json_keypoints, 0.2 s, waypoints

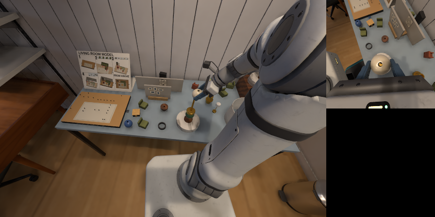R 421 -56 294, 22 44 -87, 90 -43 1, 55. Base. Camera -3 146 752, 60 -3 -80, -6 -100 0
{"arm": {"points": [394.2, -109.5, 398.7, 387.3, -40.1, 294.1, 454.5, -72.5, 294.8]}, "base": [0.0, 0.0, 0.000]}

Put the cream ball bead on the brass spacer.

{"arm": {"points": [396.6, -104.4, 387.1, 393.8, -36.4, 283.0, 452.8, -64.7, 283.4]}, "base": [-0.2, 0.0, 0.000]}
